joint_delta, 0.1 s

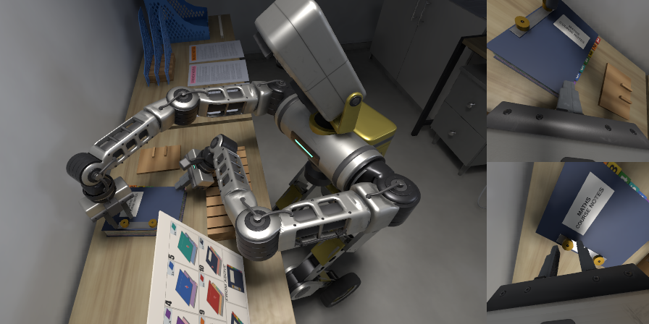R joints 103 10 -108 40 -70 90 103, 604 -140 74, 0 0 -100, -97 -25 0, 33. L joints 92 -9 -95 96 -135 80 -72, 423 -187 52, 67 -29 -69, -16 -96 25, 0. Torso joints 241. Base. Camera 470 391 728, -29 -61 -74, -88 47 -5

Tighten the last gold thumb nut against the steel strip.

R493501519496482506225500 L498501499499502498498500 B500500500
